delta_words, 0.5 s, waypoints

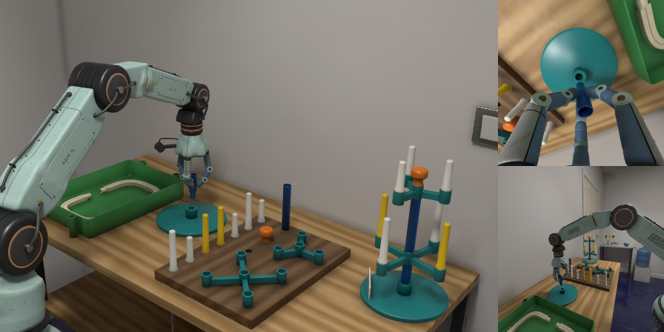R -145 705 1594, 0 100 0, 22 0 98, 14, tips 0 -12 146, 14 9 146, -14 8 146. Base. Camera 821, 1 38 93, 100 -2 0

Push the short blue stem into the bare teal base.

R left 2 down 16 away 3 tipaway 0 open 1t500524484i470482477m530483477 B500500500
